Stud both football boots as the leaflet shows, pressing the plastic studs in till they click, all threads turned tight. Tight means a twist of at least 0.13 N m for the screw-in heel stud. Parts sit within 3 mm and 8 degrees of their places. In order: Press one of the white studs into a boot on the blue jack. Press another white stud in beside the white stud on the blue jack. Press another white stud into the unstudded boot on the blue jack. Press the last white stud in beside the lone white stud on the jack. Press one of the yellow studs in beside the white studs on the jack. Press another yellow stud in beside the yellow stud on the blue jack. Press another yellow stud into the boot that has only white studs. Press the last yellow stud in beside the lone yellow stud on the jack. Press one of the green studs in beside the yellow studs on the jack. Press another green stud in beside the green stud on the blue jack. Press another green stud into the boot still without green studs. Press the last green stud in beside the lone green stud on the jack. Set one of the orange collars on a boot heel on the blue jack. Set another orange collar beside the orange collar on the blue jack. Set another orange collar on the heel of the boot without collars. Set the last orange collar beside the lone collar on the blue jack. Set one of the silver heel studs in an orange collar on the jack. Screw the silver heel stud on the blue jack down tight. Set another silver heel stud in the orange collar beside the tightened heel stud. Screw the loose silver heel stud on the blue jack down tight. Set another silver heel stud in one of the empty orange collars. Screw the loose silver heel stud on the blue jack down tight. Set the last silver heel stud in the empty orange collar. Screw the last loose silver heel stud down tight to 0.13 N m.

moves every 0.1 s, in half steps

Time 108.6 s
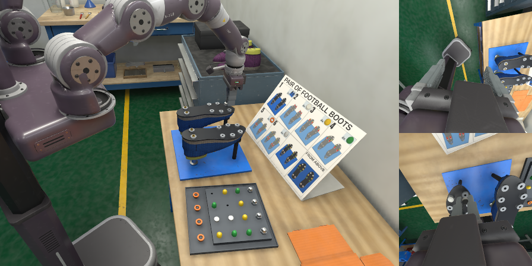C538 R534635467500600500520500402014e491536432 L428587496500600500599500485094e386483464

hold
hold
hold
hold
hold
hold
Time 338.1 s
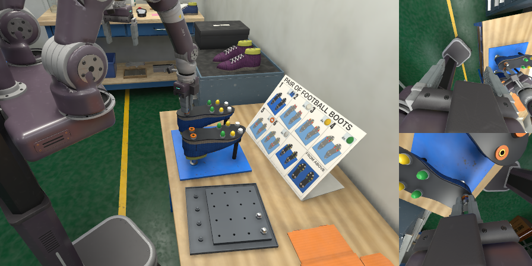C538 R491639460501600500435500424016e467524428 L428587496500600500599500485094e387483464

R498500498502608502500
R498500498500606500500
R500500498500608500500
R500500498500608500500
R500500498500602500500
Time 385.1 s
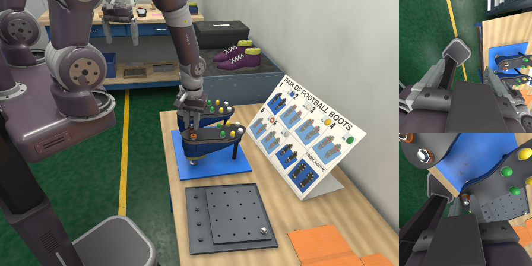C538 R497639432500600500598500482024e472518413 L428587496500600500599500485094e386484464

R498500500500392500500
R498500500500392500500
R498500498500392498500e496506498 Le500498500
R498500498500392498500
R498500498500394500500
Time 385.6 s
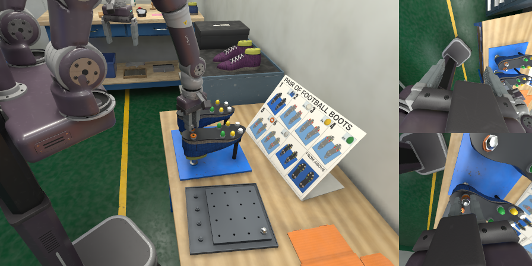C538 R497639432500600500567500574024e472519413 L428587496500600500599500485094e386484464

R498502500500394500500
R498500500500416498500
R498498500500460498500
R498498498500488500500
hold
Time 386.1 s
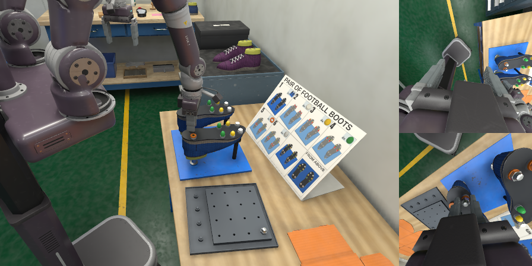C538 R496639432500600500515500599024e472519413 L428587496500600500599500485094e386484464

hold
hold
hold
R498498500500502500476
hold
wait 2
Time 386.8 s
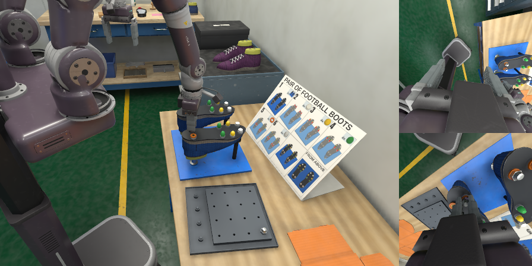C538 R497639432500600500516500599016e472519413 L428587496500600500599500485094e386484464

R498498500500506500500
R498500500500544500500
R498500500500584500500
R498500500500604500500
R498500500500606500500
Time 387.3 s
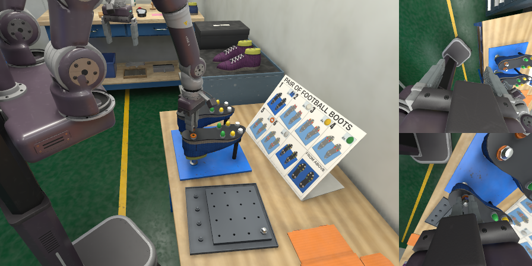C538 R497639432500600500563500578016e472519414 L428587496500600500599500485094e387484464

R498500500500608500500
R498500500500608500500
R498500500500608500500
R498500500500608500500
R498500500502606500500e496504496 Le500498500
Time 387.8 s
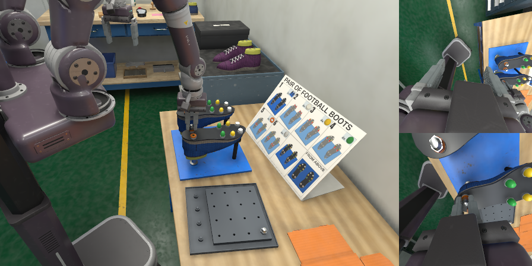C538 R497639432500600500599500489016e472519414 L428587496500600500599500485094e387484464

R498500500502608500500
R498500500502608500500
R498500500500608500500
R498500500502606500500
R498500500502608500500
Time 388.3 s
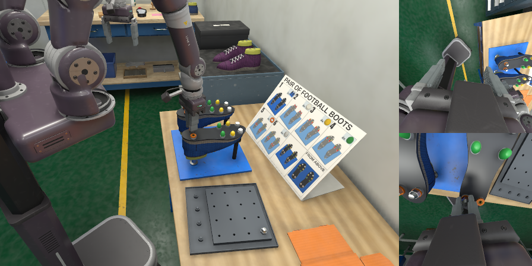C538 R497640432500600500553500415016e472519414 L428587496500600500599500485094e387483464

R498500500502610500500
R498500500502608500500
R498500500502608500500
R498500500502608500500
R498500500502606500500e496504496 Le500498500
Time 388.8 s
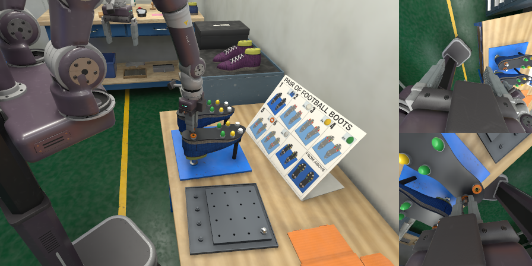C538 R497640432500600499447500415016e472519414 L428587496500600500599500485094e387483464

R498500500502606500500
R498500500502608500500
R498500500502608500500
R498500500502608500500
R498500500502608500500
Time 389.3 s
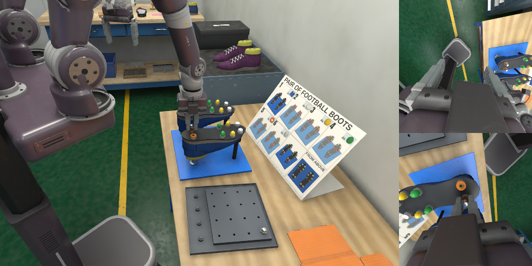C538 R497640432500600500400500500016e472519414 L428587496500600500599500485094e387483464

R498500500500608500500
R498500500500600500500
R498500500500562500500
R498500500500522500500
hold
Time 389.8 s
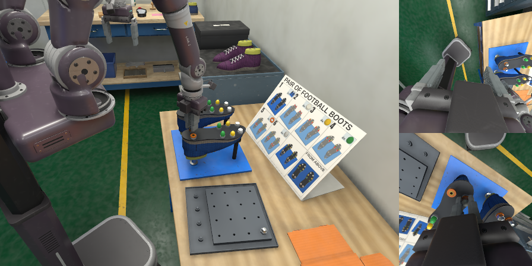C538 R497640432500600500422500563016e472519414 L428587496500600500599500485094e387483464

hold
R498500500500498500510
R498500500500498500508
hold
hold
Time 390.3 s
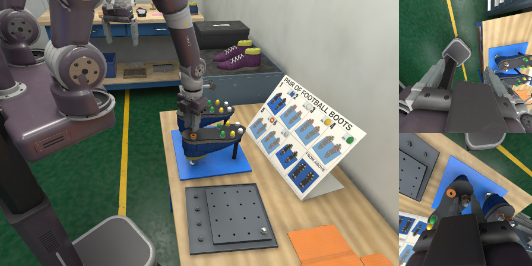C538 R497640432500600499422500563026e472520414 L428587496500600500599500485094e387483464

R498498498500492500500
R498496498500456500500
R498496500500416500500
R498496500500396500500
R498496498500394500500e494502495 Le500498500
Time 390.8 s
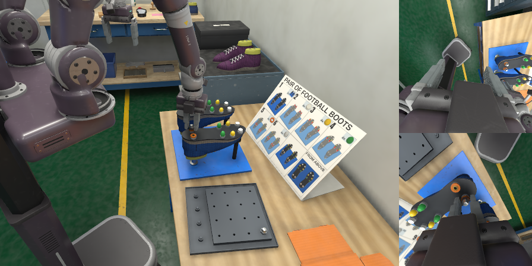C538 R497639432500600499401500515024e472519414 L428587496500600500599500485094e387483464

R498496498502394500500
R498496500502392500500
R498496500500392498500
R498496500500392498500
R498496500500394500500
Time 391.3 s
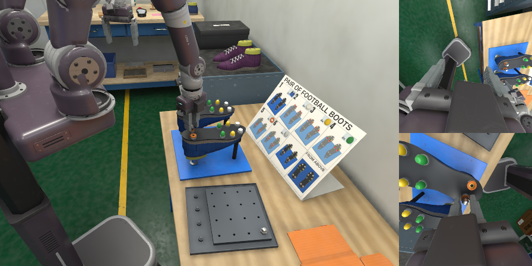C538 R496639432500600500434500425024e471519413 L428587496500600500599500485094e387483464

R500496498500394500500
R498498498500390500500
R498498498498392500500
R498498498498392500500
R498498500500394500500
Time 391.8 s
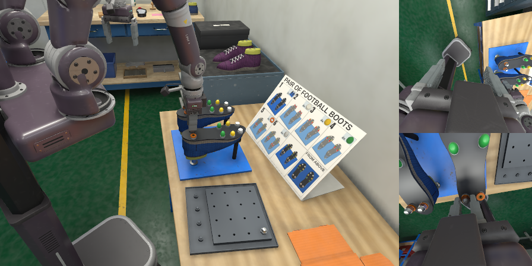C538 R497638432500600500529500404024e472519413 L428587496500600500599500485094e387483464

R498500500500394500500
R498500500500394498500
R498498498500392498500
R498498498500392500500
R498500500500392500500
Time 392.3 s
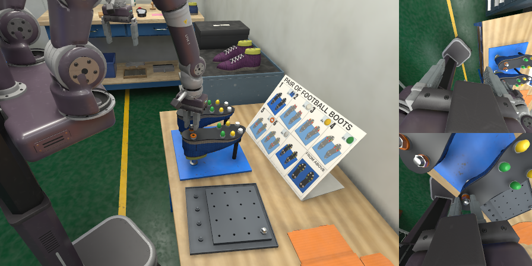C538 R497639432500600500596500472024e472518413 L428587496500600500599500485094e387483464

R498502500500390500500
R498500498500392500500e496506498 Le502500500
R498500498500392498500
R498500498500392498500
R498500500500394500500
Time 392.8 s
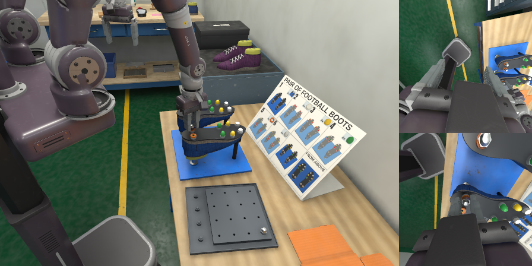C538 R496639432500600500575500566024e472519413 L428587496500600500599500485094e387483464

R498500500500392500500
R498500500500400498500
R498500498500438498500
R498498498500476500500
hold
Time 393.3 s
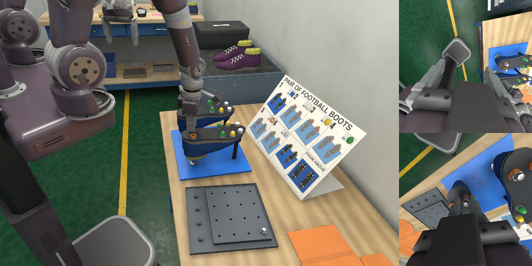C538 R496640432500600500516500599024e472519413 L428587496500600500599500485094e387483464

hold
hold
hold
R500500500
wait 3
R496498498500500500476
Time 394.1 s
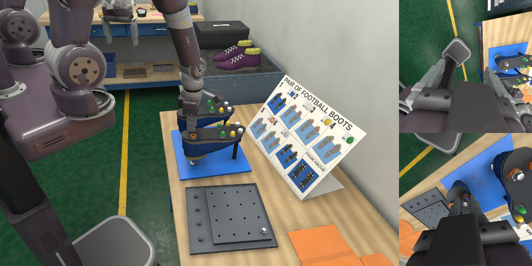C538 R497640432500600500515500599024e472520413 L428587496500600500599500485094e387483464

hold
hold
hold
R498500498500524500500
R498500498500564500500
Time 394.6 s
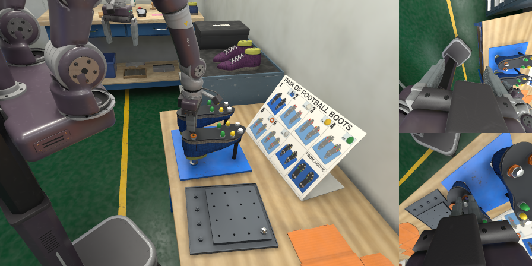C538 R497640432500600500529500596016e472520413 L428587496500600500599500485094e387483464

R498500498500592500500
R498500500500600500500
R498500500500600500500
R498500500500602500500
R498500500500604500500
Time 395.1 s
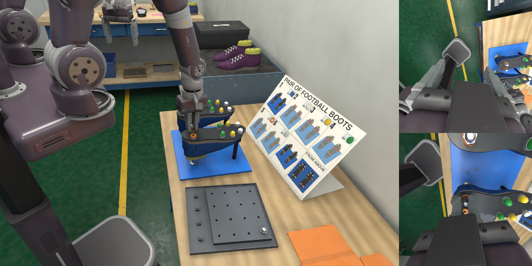C538 R497640432500600500594500533016e472519414 L428587496500600500599500485094e387483464

R498500500500604500500
R498500500500602500500e496504496 Le500500500
R498500500502602500500
R498500500502602500500
R498500500500602500500
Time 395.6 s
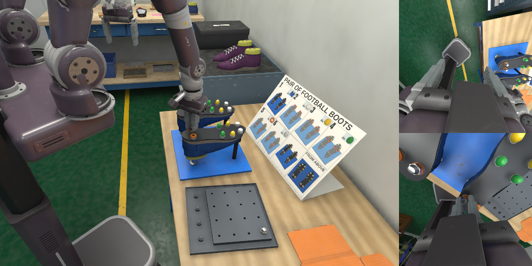C538 R497640432500600500581500442016e472520413 L428587496500600500599500485094e387483464

R498500500500602500500
R498500500502602500500
R498500498502604500500
R498500498502604500500
R498500498502602500500
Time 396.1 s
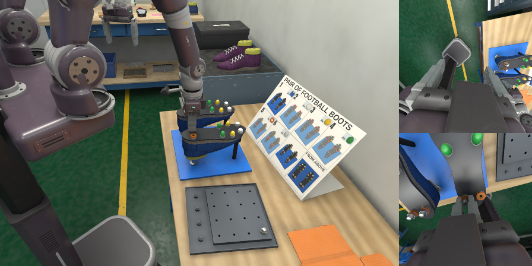C538 R497640432500600500499500400016e472519414 L428587496500600500599500485094e387483464

R498500498502602500500
R498500498500602500500
R498500498500604500500
R498500498502602500500
R498500498502604500500e498504498
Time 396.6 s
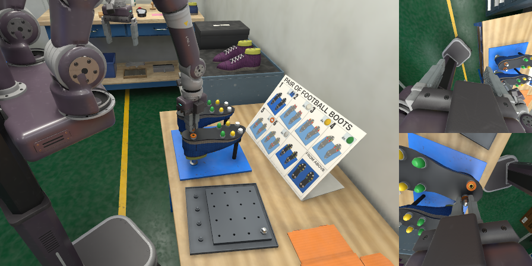C538 R497640432500600500418500443016e473519414 L428587496500600500599500485094e387483464

R498500498500604500500
R498500498500602500500
R498500498500602500500
R498500498500604500500
R498500498500580500500
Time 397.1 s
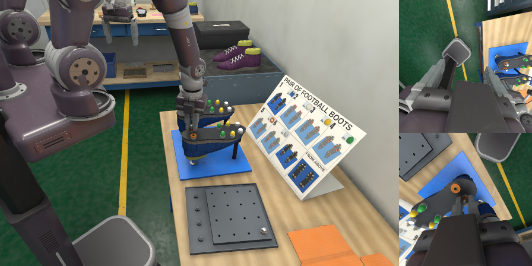C538 R497640432500600500406500533016e472520414 L428587496500600500599500485094e386484464

R498500498500540500500
hold
hold
R498500498500502500513
hold
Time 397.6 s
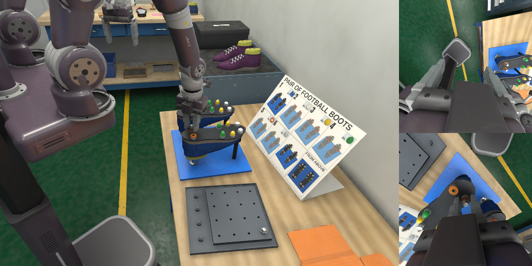C538 R496640432500600500409500542029e472520414 L428587496500600500599500485094e386484464

hold
R500498500
R500496500
R498486500
R498472498500498500500
R505458488500492500500
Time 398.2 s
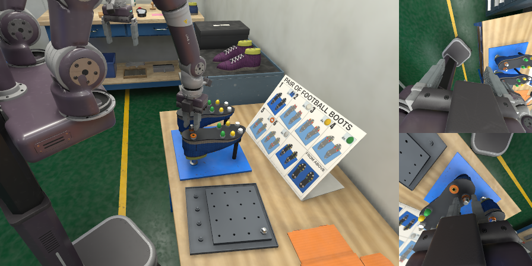C538 R497637432500600500409500542029e471518413 L428587496500600500599500485094e386484464

R514454477500484500500
R526468462500474500500
R533486453500466500500
R535496449500464500500
R538498448498464500500
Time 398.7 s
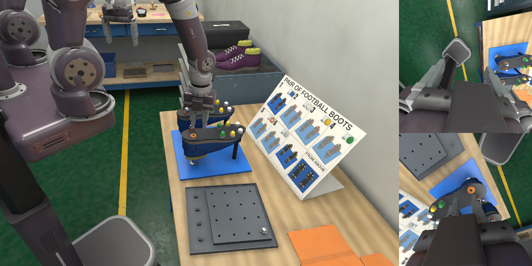C538 R504631422500600500402500518029e473513405 L428587496500600500599500485094e386484464

R536498447498464500500
R536498447500464498500
R536500447500462498500
R535506449498462498500
R533512451498464500500
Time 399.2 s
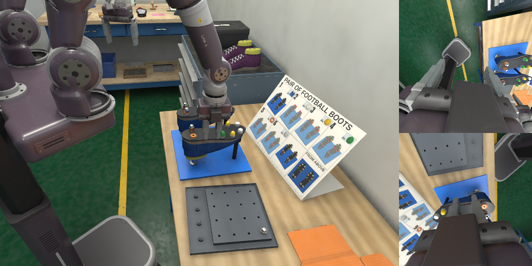C538 R514631408500600501401500484029e479514397 L428587496500600500599500485094e386484464

R533516451498464500500
R533522453498464498500
R533526453500462498500
R531526453500462498500
R529526455498464498500
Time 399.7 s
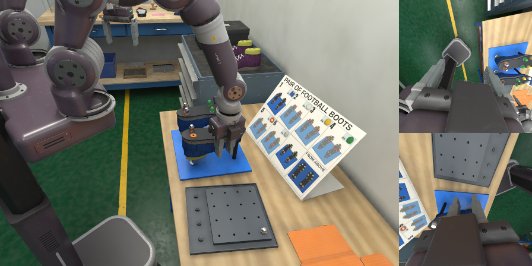C538 R523637395500600501413500451029e487521390 L428587496500600500599500485094e386484464

R529528455498464500500e521536476 Le500498500
R531528455498462500500
R531528455498462498500
R531528455500464498500
R531528453500464498500
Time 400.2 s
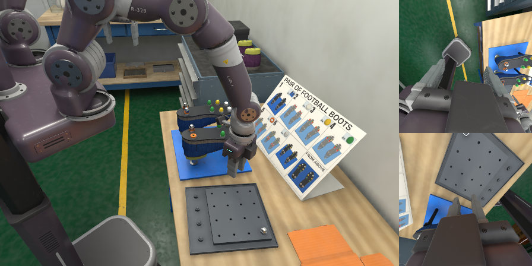C538 R532646383500600500435500424029e493530383 L428587496500600500599500485094e387483464

R531526455498464498500
R531526455498464498500
R531526455498462500500
R531526455500464498500
R531526457500464498500
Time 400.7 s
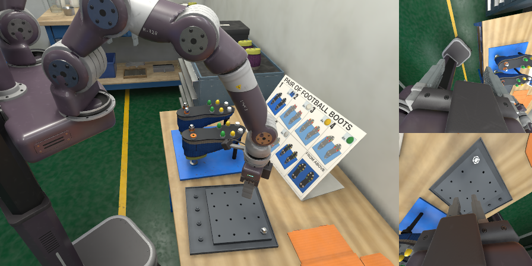C538 R541654370500600501464500407029e499540375 L428587496500600500599500485094e387483464

R531526455498464498500
R531526455498464498500
R529526457498464498500
R529528457498464498500
R528538461500468500500
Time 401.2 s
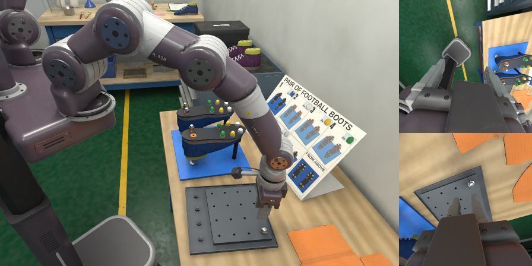C538 R549662358500600500498500400029e503552368 L428587496500600500599500485094e386483464

R521548468500474500500
R512544483498484498500
R503532494
R498514500
R496504502
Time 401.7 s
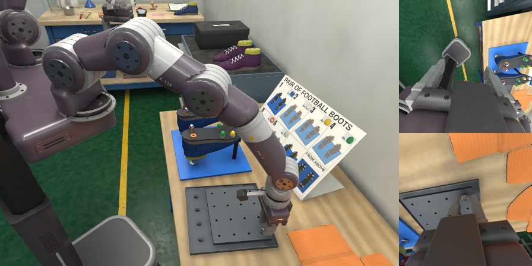C538 R552672354500600500511500401029e505564366 L428587496500600500599500485094e386483464

R498498502
hold
hold
hold
hold
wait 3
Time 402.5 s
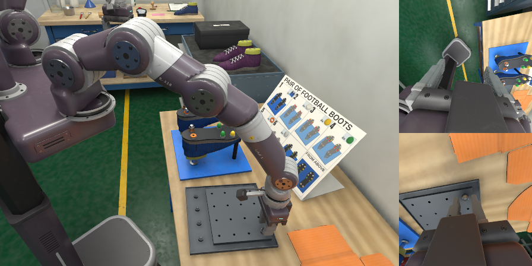C538 R552672354500600500510500401029e505565366 L428587496500600500599500485094e386483464

R496508500
R496520500
R496524502
R498520502
R498512500
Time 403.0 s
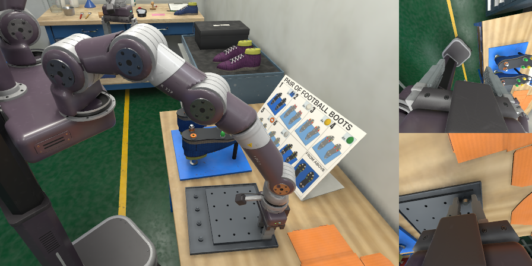C538 R552677354500600500510500401029e505569366 L428587496500600500599500485094e386483464

hold
hold
hold
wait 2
R498498500500500500471
hold
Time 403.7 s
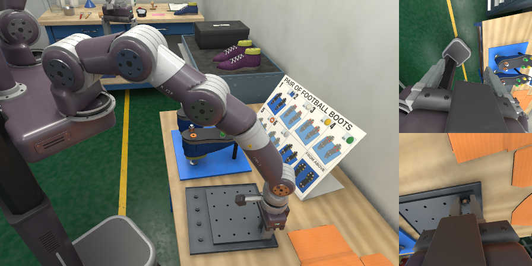C538 R552678354500600500510500401016e505570366 L428587496500600500599500485094e386483464

hold
hold
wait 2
R498484502
R496468502
R491444507500494500500
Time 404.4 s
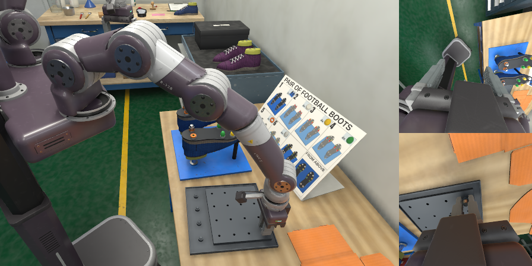C538 R552673354500600500511500401016e505567366 L428587496500600501599500485094e387483464

R484428514500486500500
R475438526502476500500
R468456535502468502500
R466466539500464502500
R466468541500462502500
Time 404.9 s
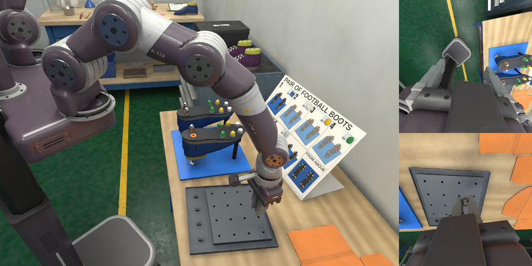C538 R546660362500600500537500407016e502550370 L428587496500600500599500485094e387483464

R466470541500462500500
R464470540500464500500
R464470540500464500500
R466470541500462502500
R466468539502462502500
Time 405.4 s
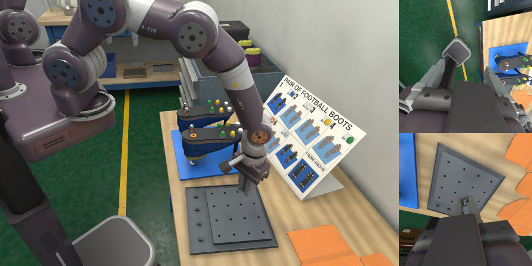C538 R537652374500600500567500426016e498538377 L428587496500600501599500485094e387483464

R466470539502464500500
R466470539500464500500
R464470538500464502500
R464470540500464502500
R466468541500462500500
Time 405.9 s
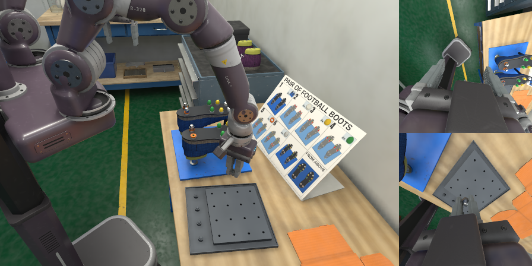C538 R528644384500600500588500452016e492528384 L428587496500600501599500485094e387483464

R466468541500462500500
R466470539502464500500
R466470539502464500500
R466470541500462502500
R466470541500464502500
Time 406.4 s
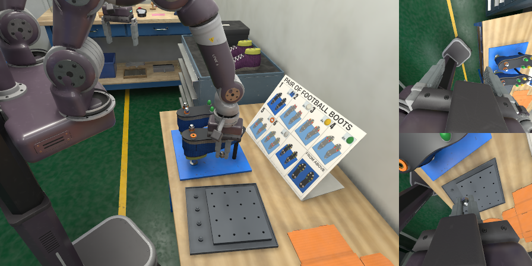C538 R520637395500600499599500486016e485520390 L428587496500600501599500485094e387483464

R466470539502464500500e466476519 Le500498500
R466470539502462500500
R466472541500464500500
R464478540500464500500
R463484542500462500500
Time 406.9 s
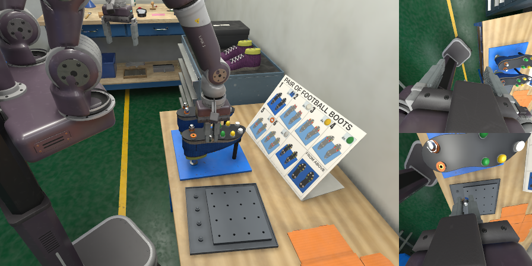C538 R511630406501600500598500520016e476513396 L428587496500600500599500485094e387483464

R463490542500464502500
R461496544502464502500
R461498544502464500500
R461502544502462500500
R463506542502466500500
